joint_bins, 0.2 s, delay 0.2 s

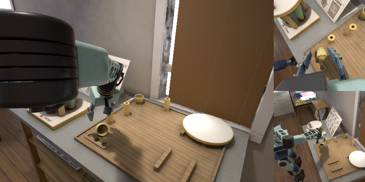R joints 78 79 73 117 -66 46 -43, 472 -47 118, 19 46 -87, 92 -39 -1, 68. Torso joints 427. Base. Camera 52 -542 539, 73 52 -44, 59 -81 2

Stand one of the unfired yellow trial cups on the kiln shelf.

128 128 128 128 128 128 128 125 128 128 128 128
